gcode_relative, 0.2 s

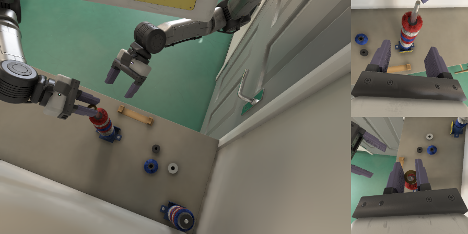R 251 -120 296, -1 84 -55, 100 1 0, 24. L 159 -66 256, 72 -43 -55, -51 -86 1, 66. Base. Camera 459 55 841, -36 9 -93, -9 99 13

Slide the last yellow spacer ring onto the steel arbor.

T1 G91 G1 X-3.4 Y-1.3 Z-0.3 A-0.1 B0.0 C-0.2 S20.8
